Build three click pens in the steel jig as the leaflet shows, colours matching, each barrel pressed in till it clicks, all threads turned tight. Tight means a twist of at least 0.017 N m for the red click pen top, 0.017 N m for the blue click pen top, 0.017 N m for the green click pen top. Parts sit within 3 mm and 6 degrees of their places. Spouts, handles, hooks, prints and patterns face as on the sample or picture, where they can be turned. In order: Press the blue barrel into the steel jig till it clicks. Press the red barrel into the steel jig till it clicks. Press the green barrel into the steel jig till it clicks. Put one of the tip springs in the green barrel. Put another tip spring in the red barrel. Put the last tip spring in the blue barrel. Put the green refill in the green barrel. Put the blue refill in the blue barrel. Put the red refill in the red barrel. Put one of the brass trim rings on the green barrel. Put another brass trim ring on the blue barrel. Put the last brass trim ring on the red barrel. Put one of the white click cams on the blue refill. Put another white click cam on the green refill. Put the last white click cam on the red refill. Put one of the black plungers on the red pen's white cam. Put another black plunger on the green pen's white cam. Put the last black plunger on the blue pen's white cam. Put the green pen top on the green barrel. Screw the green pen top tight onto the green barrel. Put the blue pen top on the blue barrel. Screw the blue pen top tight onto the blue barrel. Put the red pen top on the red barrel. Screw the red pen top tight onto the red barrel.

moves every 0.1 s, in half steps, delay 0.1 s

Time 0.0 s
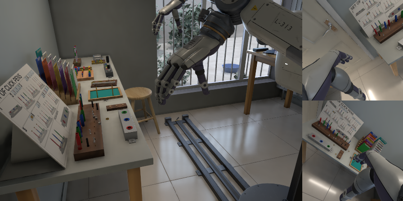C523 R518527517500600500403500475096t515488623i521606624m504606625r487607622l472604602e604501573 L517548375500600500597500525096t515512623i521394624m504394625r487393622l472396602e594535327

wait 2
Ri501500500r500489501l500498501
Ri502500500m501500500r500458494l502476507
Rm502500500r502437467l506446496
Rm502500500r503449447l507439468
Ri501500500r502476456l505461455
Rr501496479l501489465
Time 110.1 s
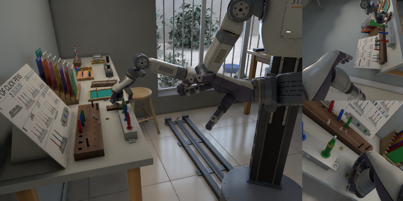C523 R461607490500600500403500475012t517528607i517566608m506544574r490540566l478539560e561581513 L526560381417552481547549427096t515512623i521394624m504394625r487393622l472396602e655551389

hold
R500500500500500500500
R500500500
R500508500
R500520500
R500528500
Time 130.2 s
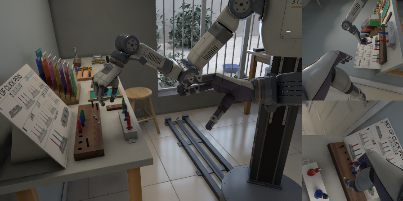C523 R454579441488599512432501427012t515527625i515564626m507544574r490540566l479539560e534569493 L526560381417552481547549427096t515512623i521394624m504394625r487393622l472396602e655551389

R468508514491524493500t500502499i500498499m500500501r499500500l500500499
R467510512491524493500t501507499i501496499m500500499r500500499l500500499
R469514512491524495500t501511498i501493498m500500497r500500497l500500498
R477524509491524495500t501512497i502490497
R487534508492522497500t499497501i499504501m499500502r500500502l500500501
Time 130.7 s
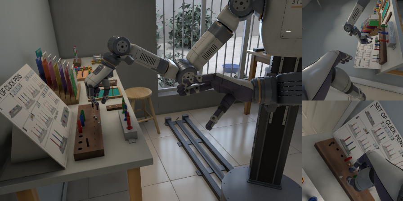C523 R447581444496600507419501441001t516534623i516556624m507544572r490540564l479539558e532568490 L526560381417552481547549427096t515512623i521394624m504394625r487393622l472396602e655551389

R491538505492520497500t499493503i498511503r500500502
R492538503494520497500m500500502r500500502
R494534503496514497500t500497501m500500501r500500501l500500501
R498530500498508498500
R500528500498504500500
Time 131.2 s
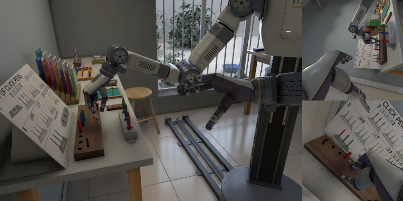C523 R444590445500600501410500456006t515531624i515562625m506544574r490540565l478539559e536571487 L526560381417552481547549427096t515512623i521394624m504394625r487393622l472396602e655551389

R500524500498504500500
R500516502
hold
hold
hold
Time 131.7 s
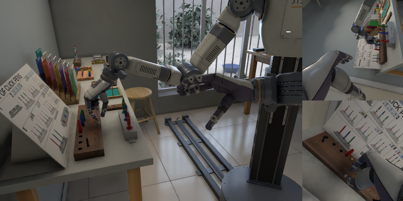C523 R444595445500600500409500458007t515531624i515562625m506544574r490540566l478539559e537572487 L526560381417552481547549427096t515512623i521394624m504394625r487393622l472396602e655551389

R500516498
R500534498
R502538500
R500526500
R500512500
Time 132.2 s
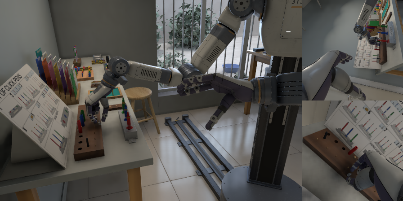C523 R444601445500600500409500458007t515531624i515562625m506544574r490540566l478539559e539573487 L526560381417552481547549427096t515512623i521394624m504394625r487393622l472396602e655551389

R500504500
hold
hold
R498500502
hold
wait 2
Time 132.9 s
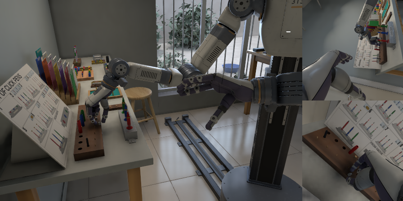C523 R444601445500600500409500458007t515531624i515562625m506544574r490540566l478539559e539573487 L526560381417552481547549427096t515512623i521394624m504394625r487393622l472396602e655551389

Rt500505500i501496500
hold
Rt500505500i500496500
Rt500503499i500497499
Rt500504499i500496499m500500497r500501498l501500498
Rt500501500i500498500m500500499r500501500l501500500
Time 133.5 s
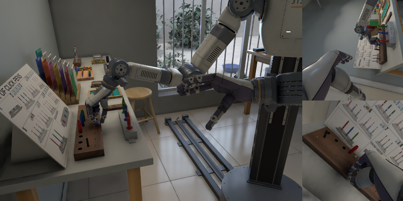C523 R444601445500600500409500458000t515536624i516558625m506544574r490540566l478539559e539573487 L526560381417552481547549427096t515512623i521394624m504394625r487393622l472396602e655551389

Rt500503499i500497499m500500498r500500498l500500499
Rm500500498r500500498l500501498
R500490500t500504499m500500497r500500497l500500497
R500470500500496500500m500500497l500500498
R500444500500488500500r500501498l500500498
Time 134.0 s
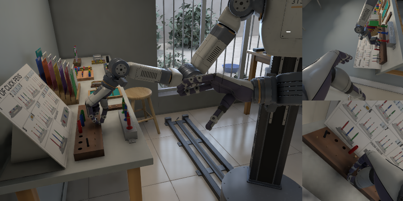C523 R444600445500600500409500458000t515537624i516557625m506544570r490540563l479540556e538572487 L526560381417552481547549427096t515512623i521394624m504394625r487393622l472396602e655551389

R500422500500476500500
R508414501500466500500
R521420505500462500500
R541442509500462500500
R560464512500460500500
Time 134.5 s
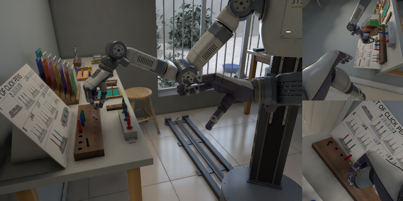C523 R447581445499600500422500437000t515537624i516557625m506544569r490541561l478540555e532568492 L526560381417552481547549427096t515512623i521394624m504394625r487393622l472396602e655551389

R576484514500460498500
R587494517500462498500
R583504516500470498500e542528525
R570510513500482498500
R549512508500490498500
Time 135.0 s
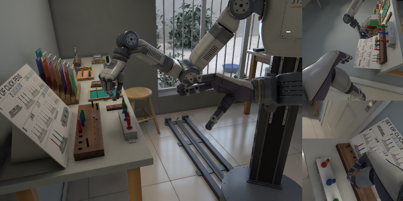C523 R466578449499600500444500417000t515537624i516557625m506544569r490541561l478540555e541573500 L526560381417552481547549427096t515512623i521394624m504394625r487393622l472396602e655551389

hold
R506502501
hold
hold
R500504502
R501510504498500498500
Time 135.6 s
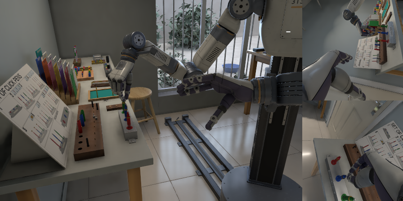C523 R471579450500600500447500415000t515537624i516557625m506544569r490541561l478540555e543575501 L526560381417552481547549427096t515512623i521394624m504394625r487393622l472396602e655551389

R501510504
R500506502
hold
R500502500
hold
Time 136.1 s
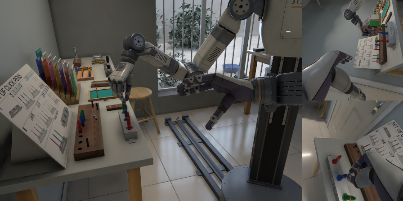C523 R471581451501600499447500415000t515537624i516557625m506544569r490541561l478540555e544575501 L526560381417552481547549427096t515512623i521394624m504394625r487393622l472396602e655551389

hold
R500508500
R500514500
hold
R500504500
hold
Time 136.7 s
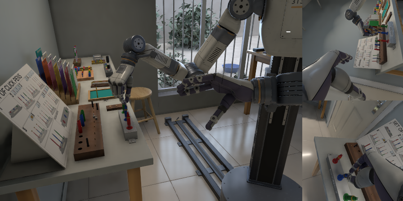C523 R471583451501600499447500415000t515537624i516557625m506544569r490541561l478540555e545575501 L526560381417552481547549427096t515512623i521394624m504394625r487393622l472396602e655551389

Rt501504499m500500499
hold
Rt501502500i500499500
Rt499500500i500499500m500500501
Rt500497500i500502500
Rt500496500i500504500
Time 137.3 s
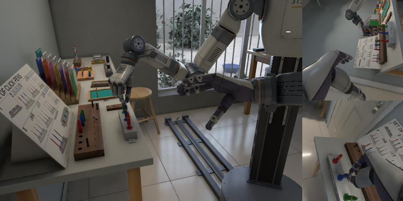C523 R471583451501600499447500415000t515536624i516558625m506544569r490541561l478540555e545576501 L526560381417552481547549427096t515512623i521394624m504394625r487393622l472396602e655551389

hold
Rt500497500m500500501r500500501l500500501
Rt500498500m500500502r500500502l500500502
Rt500498500i499501500m500500502r500499503l500499504
R500486500i499501500m500500502r500499503l501499503
R500462500m500500502l500500502
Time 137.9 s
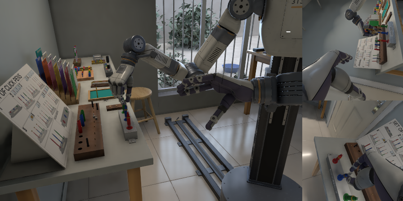C523 R471583451501600499447500415006t515532624i516562625m506544572r490541564l478539558e544575501 L526560381417552481547549427096t515512623i521394624m504394625r487393622l472396602e655551389

R480458505500512500500i500501500r500500502l500500501
R447478513500532500500m500500502l500500501
R424508520500552500500
R414526521502564500500
R416534521502570500500
